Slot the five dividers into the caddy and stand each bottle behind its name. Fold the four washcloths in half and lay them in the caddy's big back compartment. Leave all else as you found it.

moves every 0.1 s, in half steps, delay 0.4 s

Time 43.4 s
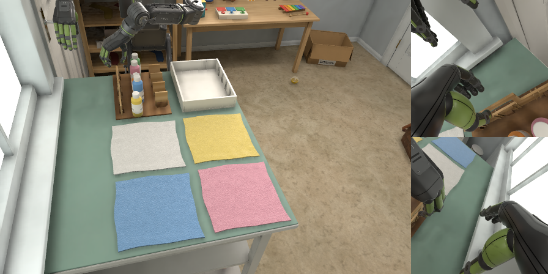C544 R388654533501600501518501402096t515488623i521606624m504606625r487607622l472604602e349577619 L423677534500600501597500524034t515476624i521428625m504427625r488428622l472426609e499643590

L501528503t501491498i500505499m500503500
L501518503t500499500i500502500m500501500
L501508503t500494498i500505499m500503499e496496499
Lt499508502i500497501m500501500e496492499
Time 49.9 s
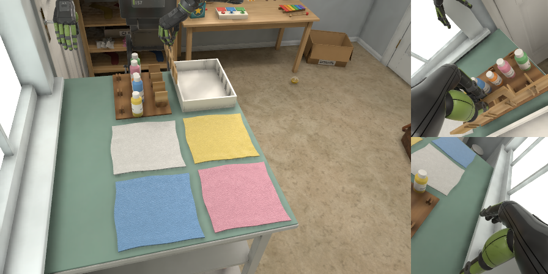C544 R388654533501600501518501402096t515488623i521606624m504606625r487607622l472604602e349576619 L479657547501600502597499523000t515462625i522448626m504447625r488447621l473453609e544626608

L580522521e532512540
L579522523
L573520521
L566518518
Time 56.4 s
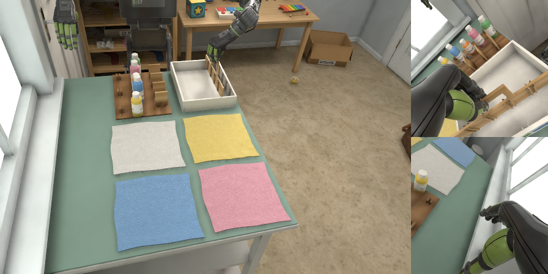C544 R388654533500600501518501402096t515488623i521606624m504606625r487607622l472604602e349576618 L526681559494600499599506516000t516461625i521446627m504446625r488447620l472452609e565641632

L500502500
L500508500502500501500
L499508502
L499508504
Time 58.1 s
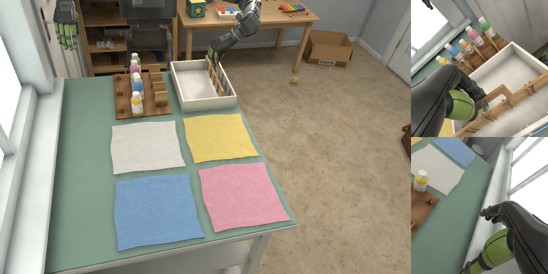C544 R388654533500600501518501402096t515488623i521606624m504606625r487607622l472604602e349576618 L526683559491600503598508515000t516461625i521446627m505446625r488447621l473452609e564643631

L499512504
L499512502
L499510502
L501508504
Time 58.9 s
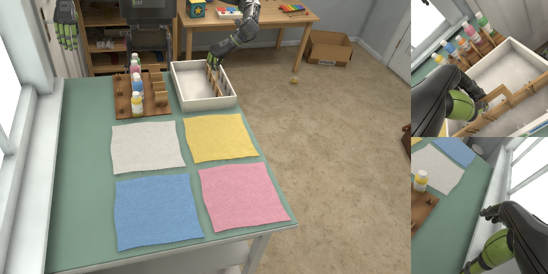C544 R388654533500600501518501402096t515488623i521606624m504606625r487607622l472604602e349577619 L526689559491600503598508515000t515461625i521446627m505446625r487447621l473452609e564644631

hold
hold
L501504503
L501500503t500476489i499519492m500504498
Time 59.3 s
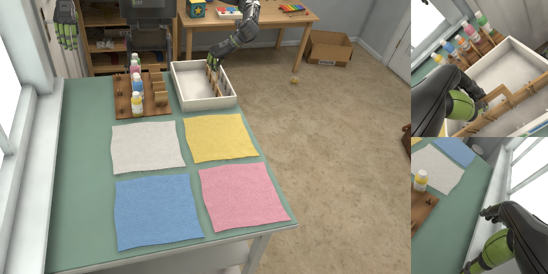C544 R388654533501600501518501402096t515488623i521606624m504606625r487607622l472604602e349577618 L526690559491600503598509515000t515461625i521446627m505446625r487447621l473452609e564645631

Lt500491497i500507498m500501499r500501500
L501500503t500501500i500499500m500499500r500499500l500499500
Lt500503500i501497500m500497500r500497500l500497500
Lt500505500i500497500m500495500r500496500l501497500
Lt500516499i500481498m500484500r500489500l500474501
L501498503t500514499i500479496m499487500l500475500
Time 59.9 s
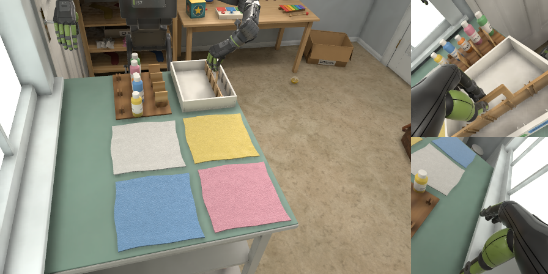C544 R388654533500600501518501402096t515488623i521606624m504606625r487607622l472604602e349577618 L526690559491600503599508515001t515462625i520446627m505446625r487447621l473452609e564645631

Lt500509499i500484496r500491500l500483500
Lt500502500i501496499r500492501l500495499
Li501503501
L497494501t500501500i500503501m500499500r500495500l500499500
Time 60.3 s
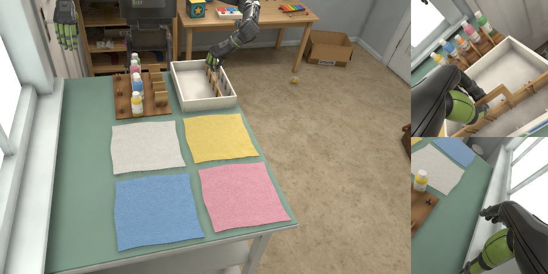C544 R388654533500600501518501402096t515488623i521606624m504606625r487607622l472604602e349577618 L526690559491600504599508515013t515468625i520441628m505439625r487442621l472445610e564645631

L497488501
L499478502t499502500i500499500m500497500r500497500l500498500
L499466502
L497456501t500503500i500497500m500497500r500497500l500497500e500478500
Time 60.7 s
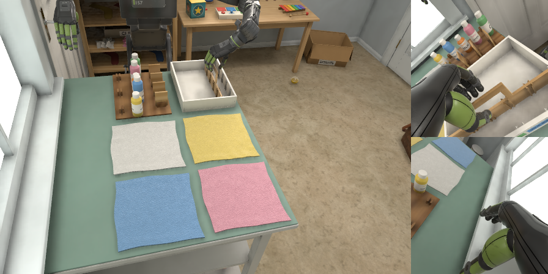C544 R388654533500600501518501402096t515488623i521606624m504606625r487607622l472604602e349576619 L526690559491600504598508515033t516477624i521428625m504430625r487431622l472427609e564645631

L492454497498494499500
L490456492499486497500t500503500i500496500m500497500r500497500l500497500
L484460486499478496500
L479464482498474493500t500503500i500497500m500497500r500497500l500496500
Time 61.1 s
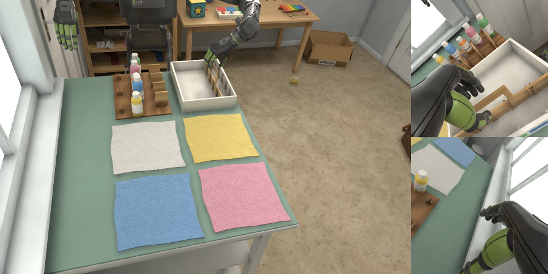C544 R388654533500600501518501402096t515488623i521606624m504606625r487607622l472604602e349577619 L526686559491600504598508515036t515478624i521428625m504428625r487427622l472426609e564643631

L475466480499470491500
L477466481499470491500m500498500
L480472484498476493500
L487480489497484497500
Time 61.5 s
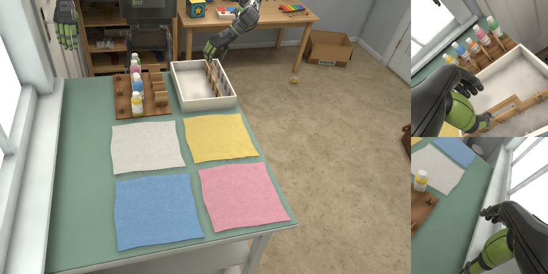C544 R388654533500600501518501402096t515488623i521606624m504606625r487607622l472604602e349576619 L524677557493600502597507524042t515481624i521424625m504425625r487424622l472422610e564639631

L493488495499492497500
hold
hold
hold
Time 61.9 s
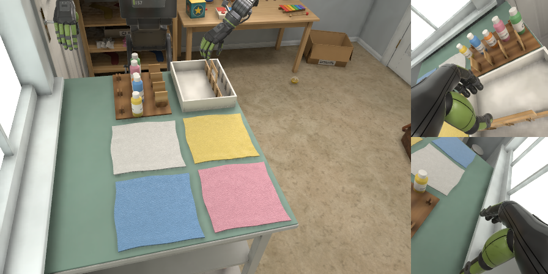C544 R388654533500600501518501402096t515488623i521606624m504606625r487607622l472604602e349576618 L520670552499600501590501544046t515484624i521423625m504422625r487422622l472419610e564635630

hold
hold
L501498503
hold
hold
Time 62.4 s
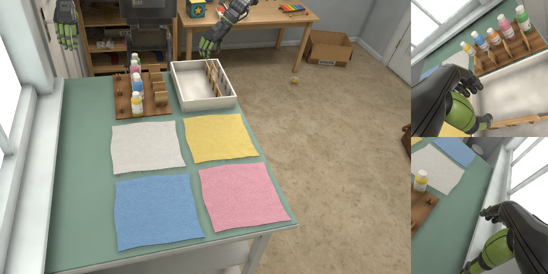C544 R388654533500600501518501402096t515488623i521606624m504606625r487607622l472604602e349576618 L519669552500600500588500547046t515484624i521423625m504422625r487422622l472419610e563634630

hold
Lt500501501i500498501
Lt500507501i501491502m500496501r500506498l501502500
Lt500517501i502483501m501486501r501522488l503517497
Lt500522500i503477499m502477501r502534468l506536482
Lt500521498m502477499r502529454l506539460
Lt500513498m501485499r502516462l504522456
Li500496499r501504480l501506471
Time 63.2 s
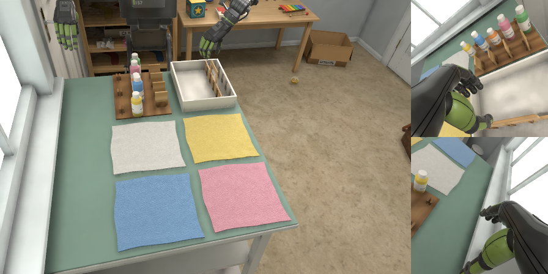C544 R388654533500600501518501402096t515488623i521606624m504606625r487607622l472604602e349576618 L519669552500600500588500547050t515486625i521419626m504421625r487423621l472420610e563634630

Ll500499488
Lr500500498l500500496
L494500498500496500500t500497501i500502501m500501500r500499496
L484500492500488500500t500490503i500506502m500506500l500500497
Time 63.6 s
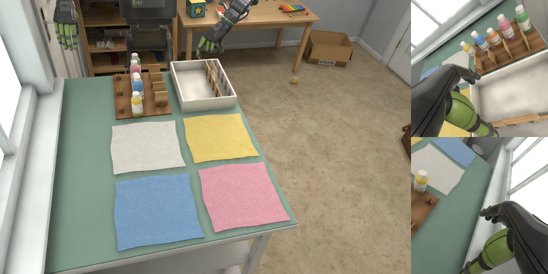C544 R388654533500600501518501402096t515488623i521606624m504606625r487607622l472604602e349576618 L519669552500600500588500547096t515510624i524397625m506396626r489459576l479462573e563634630

L472502483500480500500t500494501i500505501m500504500l500500499
L460504475500472500500i500504500m500504500r500500499e490488486
L454506468500466500500t500498499i500501499m500505500
L454506468498466499500t500497500
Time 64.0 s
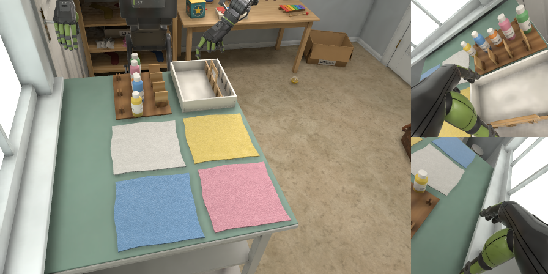C544 R388654533500600501518501402096t515488623i521606624m504606625r487607622l472604602e349576618 L519669551500600500588500548096t515511623i524395625m506394626r490460569l479461560e563634630

L453506470498466499500t500496500i500503498m500505500
L453506470497464501500t500495500m500505500
L452506468497464501500i500500499m500505500
L454506468500466500500t500496500i501488499m500505500
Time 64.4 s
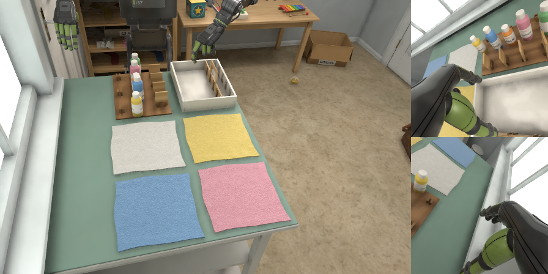C544 R388654533500600501518501402096t515488623i521606624m504606625r487607622l472604602e349577618 L511671546500600501577500564087t515504624i523405627m506400625r490460566l478461559e561632627

L454506468500466500500t500496500m500505500
L454506468498464499500t500496500m500505500e461480460
L453506470498464499500t500499500i500502501m500501500e459478461
L453506470498464499500t500490500i499509501m500504499r500500498l500499499e455486460
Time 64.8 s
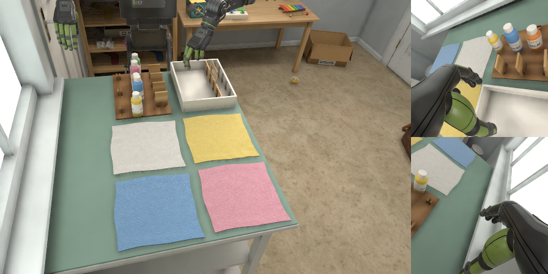C544 R388654533500600501518501402096t515488623i521606624m504606625r487607622l472604602e349577619 L500673538500600500555500584077t515498624i523406626m506407625r490460566l478461559e555629619

L456508469500464500500t500496500i500506500m500505500r500500499l501500500e449490458
L456506469499466502500t500489500i500510499m500512500e445490459
L454504468497466501500t500490500i500509499m500512500r500500501
L453506470498464499500i500511500m500507500l500500501
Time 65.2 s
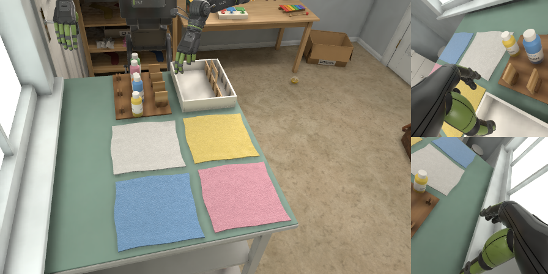C544 R388654533500600501518501402096t515488623i521606624m504606625r487607622l472604602e349576619 L491675532500600500534500594076t515495624i524397625m506412625r490460566l478461559e549626613

L458508474500466500500t500493500i500513500m500505500
L465516479500470500500t500498500i500512500m500504500
L473524486498476499500t500498500i500512500m500505500
L479532494498480499500i500501500m500501500
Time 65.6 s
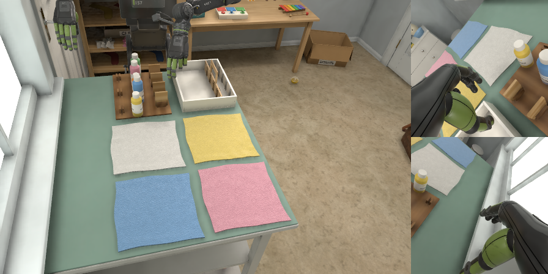C544 R388654533500600501518501402096t515488623i521606624m504606625r487607622l472604602e349577619 L481677524499600500509500600054t515485625i524410625m506422625r490460566l479461559e537624604

L485532499500484500500t501489498i500503500m500505499r500500498l500499498
L490526498500488500500t500498500i500504500m500501500r500500499l500499500
L494516500500492500500t500494498i500506499m500504499l500500499
Lt499504501i500503500m500499501r500500501l500500501
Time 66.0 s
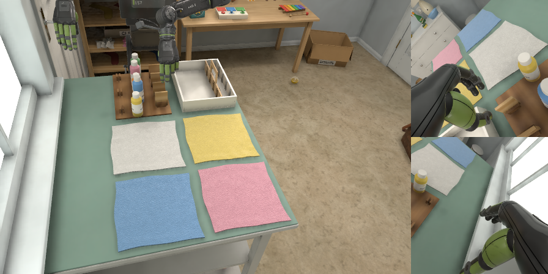C544 R388654533501600501518501402096t515488623i521606624m504606625r487607622l472604602e349576619 L473681519500600500486499599037t515479625i524424625m506428625r490460566l479461560e525625597

Li500501500
hold
hold
hold
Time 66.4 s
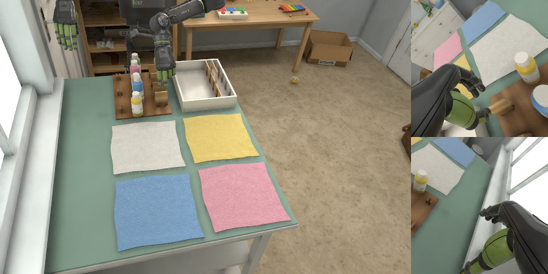C544 R388654533501600501518501402096t515488623i521606624m504606625r487607622l472604602e349576619 L470687518500600501476499597028t515474624i524429625m506431625r490460565l478460559e521628595

hold
L503496503
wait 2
L502498501
hold
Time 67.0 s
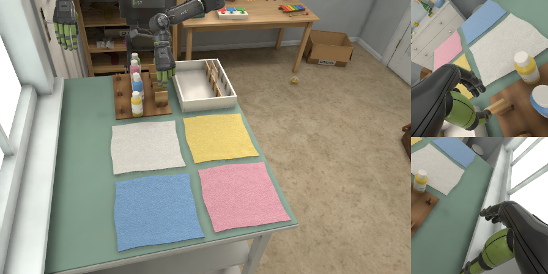C544 R388654533501600501518501402096t515488623i521606624m504606625r487607622l472604602e349576619 L470687518500600501476499597031t515476625i524430625m506431626r490460566l478461560e521628595

L501500503t500498499m500501499
L501508504t500498500i500502500m500501500e498500499
L501516503t500497500i500504500m500503500e498504499
L501526503t501495499i500502499m500502499e497512497
L501536503t500497500i500504500m500503500e497518497
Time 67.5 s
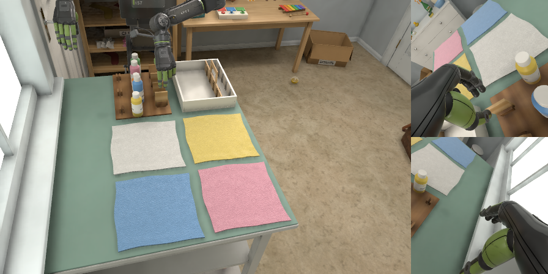C544 R388654533501600501518501402096t515488623i521606624m504606625r487607622l472604602e349576619 L470687518500600501476499597031t515476625i524430625m506431626r490460566l478461560e521628595

L501538503t500494499i500502500m500503499r500500499l501500499
L501538503t501488497i499506499m500506498r500500497l501500498
L501530503t500498500i500501500m500501500r500501500l501500500
L501522503t501494498i500503499m500503499r500500499l500500499
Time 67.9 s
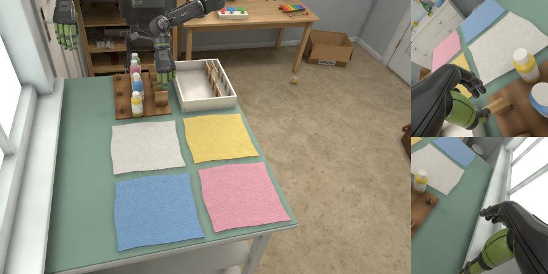C544 R388654533501600501518501402096t515488623i521606624m504606625r487607622l472604602e349576619 L470691518500600501476499597024t515472624i524433625m506433625r490460566l478461560e520630594

L501510503t499507502i501498501m501498502r500500502l500500501
hold
hold
Lt500497500i500504500m500505500
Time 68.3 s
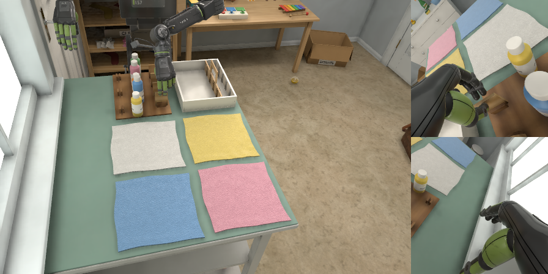C544 R388654533501600501518501402096t515488623i521606624m504606625r487607622l472604602e349576619 L470699519500600501476499597013t516465623i523437625m506437624r490460565l479461559e520634594

Lt500495500
Lt500495500i500505500m500506500
Lt500496500i500505500m500505500
Lt500496500i500504500m500505500
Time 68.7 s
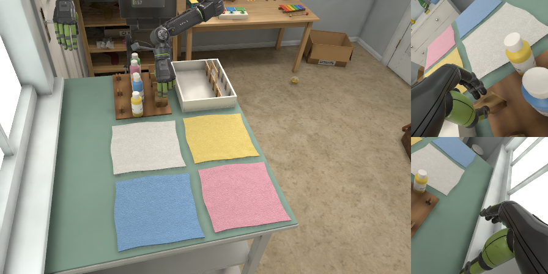C544 R388654533501600501518501402096t515488623i521606624m504606625r487607622l472604602e349576619 L470700519500600501476499597019t515470624i524436625m507436626r490460566l479461559e520634594

Lt500496500i500505500m500506500
Lt500498500i500505500m500503500
Lt500501500i500505500m500500499
Lt500493498i499502499m499505498
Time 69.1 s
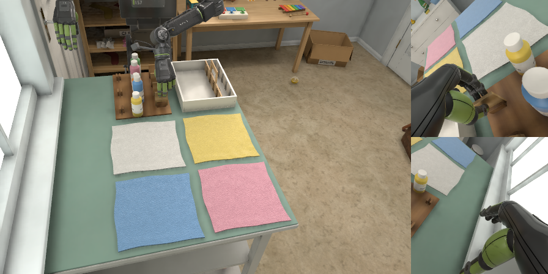C544 R388654533501600501518501402096t515488623i521606624m504606625r487607622l472604602e349576619 L470700519500600501476499597008t515465624i524441625m507443626r490460566l479461559e520634594

Lt502481493i498507497m499510495r500500498l500500498
Lt503470486i496512493m498515492r500500497
Lt504468484i496515493m498516491l501500497
Lr500500497
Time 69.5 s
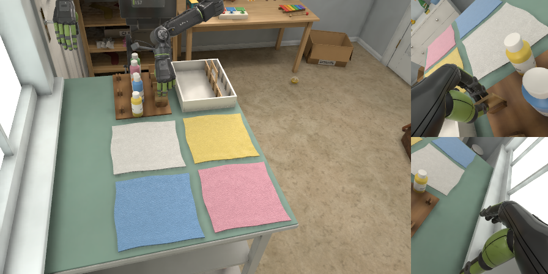C544 R388654533501600501518501402096t515488623i521606624m504606625r487607622l472604602e349576619 L470700518500600501476499597004t515464625i525446626m507445626r490460566l479461559e520634594

Lm502517491r500500497l501499498
Lt504470485m497516491l500500498
Lr500500497l500500498
hold
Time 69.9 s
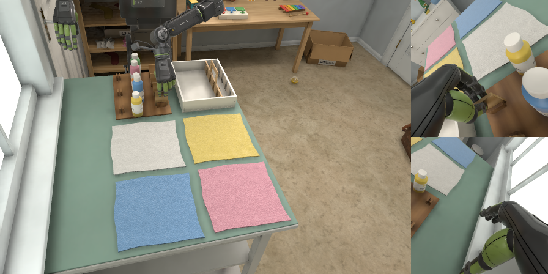C544 R388654533501600501518501402096t515488623i521606624m504606625r487607622l472604602e349576619 L470700518500600501476499597000t514461624i522446625m503446625r490460564l479460557e520634594

Lr500499497l500499498
L501494503
L501490503
L501484503t503470485m496517490r499499498l500499498
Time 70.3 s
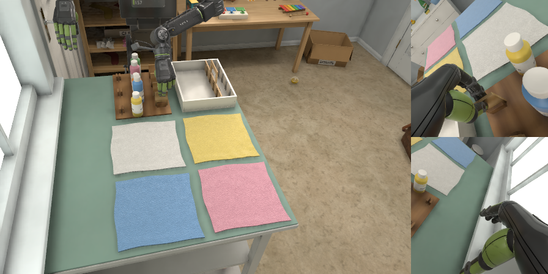C544 R388654533501600501518501402096t515488623i521606624m504606625r487607622l472604602e349576619 L470700519500600501476499597000t515461624i522446625m509446626r490460561l479460555e520634594

L501478503
L503470503
L505464504m500517491r500498499
L506460507
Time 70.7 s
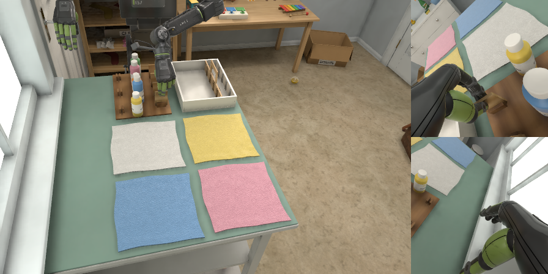C544 R388654533501600501518501402096t515488623i521606624m504606625r487607622l472604602e349576619 L470699519500600501476499597000t515461624i522446625m509446625r490459558l479459553e520634594

L508456507
L510454508e508472507
L514454509
L516456514
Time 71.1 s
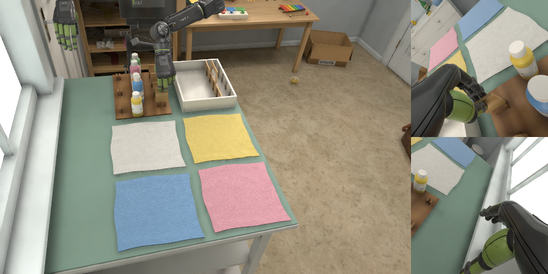C544 R388654533501600501518501402096t515488623i521606624m504606625r487607622l472604602e349576619 L470693519500600501476499597000t514461624i521446625m504447625r490458556l478458551e521630595

L521462523
L529474538
L536482552t503470486m501515491
L543490563
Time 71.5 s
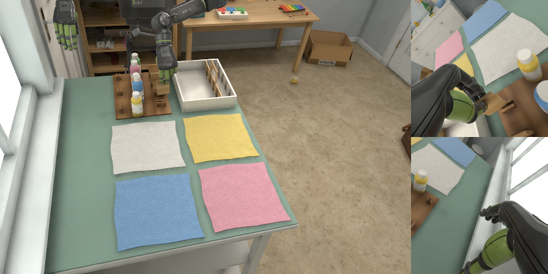C544 R388654533501600501518501402096t515488623i521606624m504606625r487607622l472604602e349576619 L472685520500600501476499597000t514461624i521446625m504447626r490457556l478458551e523626596

L547496570e561488542
L548498573e563486549
L550498574
L550498572
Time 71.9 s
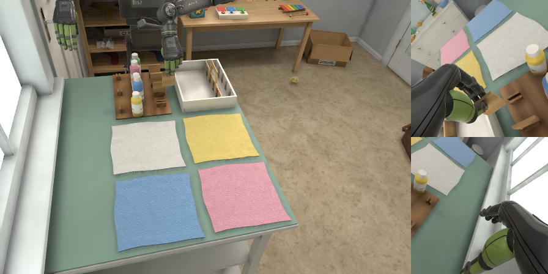C544 R388654533501600501518501402096t515488623i521606624m504606625r487607622l472604602e349576619 L479679529500600500476500597000t514461624i521446625m505447626r490457556l478458551e535622603

L549498571502500501500t501470485
L548498573
L548496573
L548496573
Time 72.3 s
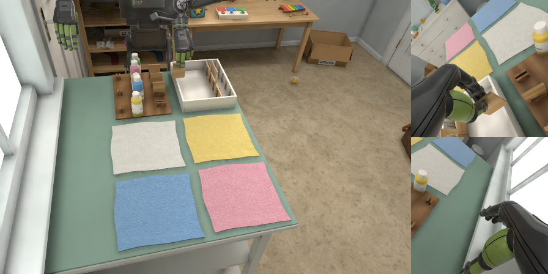C544 R388654533501600501518501402096t515488623i521606624m504606625r487607622l472604602e349576619 L488678542500600500476500597000t515461624i521446625m506447626r490457556l478458551e545620611

L547498570
L548498567e540508572
L548498562e538510576
L549500552e533516574
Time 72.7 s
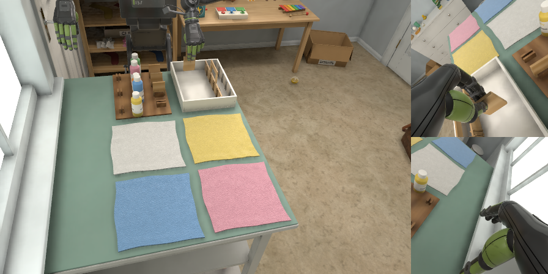C544 R388654533501600501518501402096t515488623i521606624m504606625r487607622l472604602e349576618 L499678558500600500476500597000t514461624i521446625m506447626r490457556l478458551e558622624

L551502542
L552502534
L553502530
L548502526
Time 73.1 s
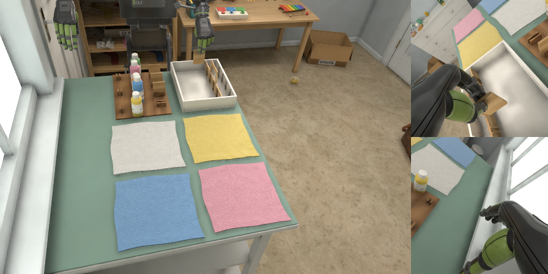C544 R388654533501600501518501402096t515488623i521606624m504606625r487607622l472604602e349576618 L509678572500600500476500597000t514461624i521446625m506447626r490457556l478458551e567624640

L541504521
L526508516
L516512510t500471486i499515493m498516491
L507514505
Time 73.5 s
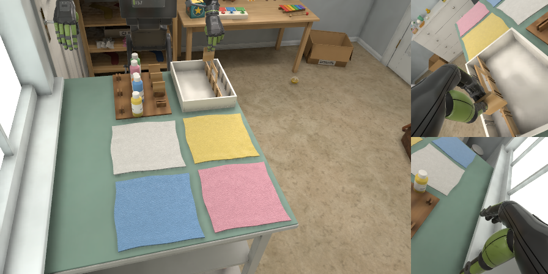C544 R388654533500600501518501402096t515488623i521606624m504606625r487607622l472604602e349577618 L521679579500600500476500597000t514461624i521446625m506447626r490457556l478458551e572629655

L501512503
L499508502i497511495m496518489
L499504502
hold
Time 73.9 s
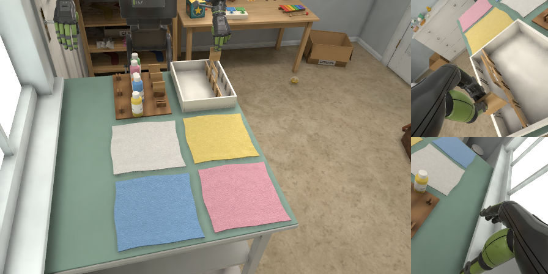C544 R388654533500600501518501402096t515488623i521606624m504606625r487607622l472604602e349577618 L528681583500600500476500597000t514461624i523446625m508446626r490457556l478458551e574633664

hold
hold
hold
hold
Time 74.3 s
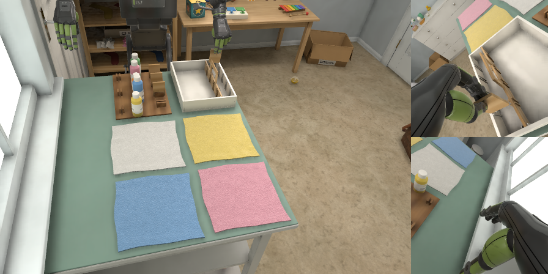C544 R388654533500600501518501402096t515488623i521606624m504606625r487607622l472604602e349577618 L528683583500600500476500597000t514461624i523447625m508446626r490457556l478458551e574634664

L496498501
Lt502471486i498512495
hold
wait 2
L499500502498498499500
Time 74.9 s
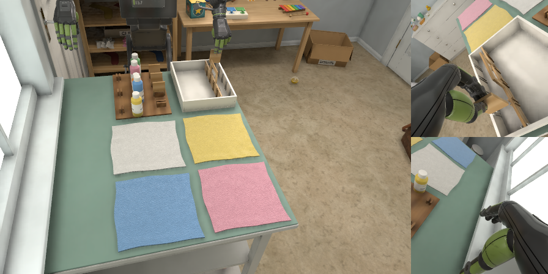C544 R388654533500600501518501402096t515488623i521606624m504606625r487607622l472604602e349577618 L527683583500600500476500597000t514461624i523447625m507446626r490457556l478458551e574633664

L497504501494498498500
L496504501495496496500
L496504501495496496500
L496504501492496497500
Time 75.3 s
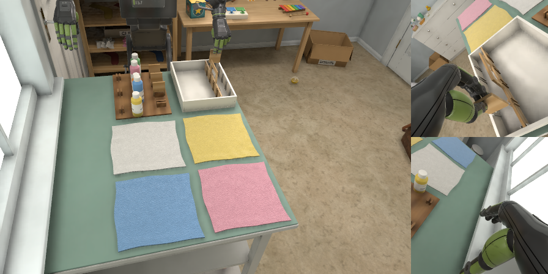C544 R388654533500600501518501402096t515488623i521606624m504606625r487607622l472604602e349577618 L527683583500600500476500597000t514461624i525447625m507446626r490457556l478458551e574633664

L497504501494496498500
L499502502497498497500
hold
Lt503471486i497511495
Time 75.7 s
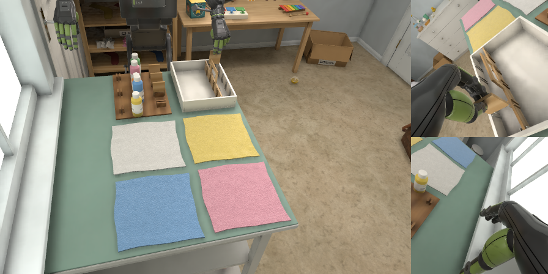C544 R388654533500600501518501402096t515488623i521606624m504606625r487607622l472604602e349577618 L527685582502600496473504596000t514461624i525447625m507446626r490457556l478458551e574634663

hold
hold
L499500502
L499500502500498500500
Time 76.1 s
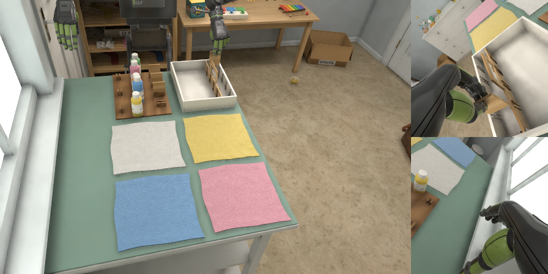C544 R388654533500600501518501402096t515488623i521606624m504606625r487607622l472604602e349577618 L527685582504600494472507596000t514461624i525447625m507446626r490457556l478458551e574634663

L499502502497498501500
L499504502497498501500
L501506504
L501508504500498500500
L499510502t504471486
L497510501
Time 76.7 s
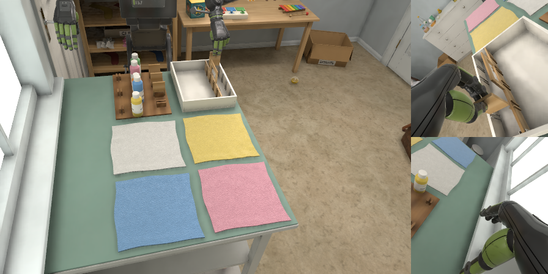C544 R388654533500600501518501402096t515488623i521606624m504606625r487607622l472604602e349577618 L527686582503600493471508595000t514461624i525447625m507446626r490457556l478458551e574634663

L499510502
L499510502
L499510502
L499510502
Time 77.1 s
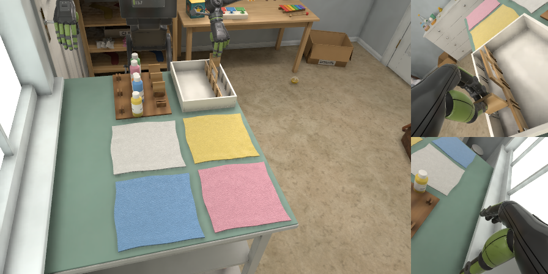C544 R388654533500600501518501402096t515488623i521606624m504606625r487607622l472604602e349577618 L527688583503600493470507595000t515461624i525447625m507446626r490457556l478458551e574635663

L499508502
L497504501
hold
L499500502
